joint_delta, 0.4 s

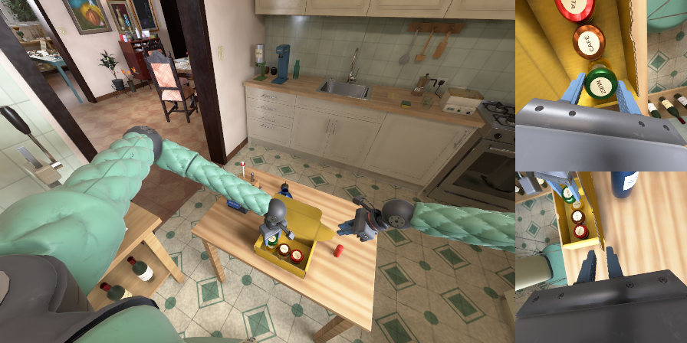R joints 89 56 -121 123 82 -32 -17, 606 -156 981, 9 54 -84, 99 -17 -1, 19. L joints 76 37 -117 116 62 -65 -41, 561 98 842, -1 0 -100, -77 64 1, 55. Torso joints 859. Base. Camera 144 24 1625, 70 23 -67, 31 -95 0

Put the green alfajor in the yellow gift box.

R500500500500499500500500 L468488494465474520497497 B500500500
